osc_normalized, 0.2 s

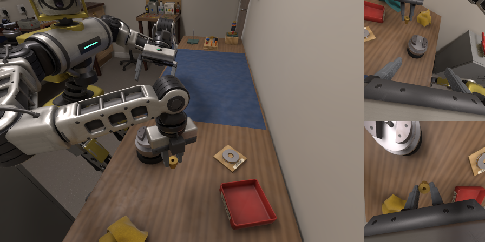R 507 -277 110, 0 0 -100, 79 61 0, 27. L 361 -31 202, 1 -74 -67, -98 -15 16, 110. Base. Camera 602 -554 502, -19 73 -65, 97 26 1

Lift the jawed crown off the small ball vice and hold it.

[0.095, -0.078, -0.065, -0.014, -0.006, -0.402, 1.00, 0.080, -0.326, -0.082, 0.174, -0.031, 0.114, -1.00, 0.000, 0.000, 0.000]
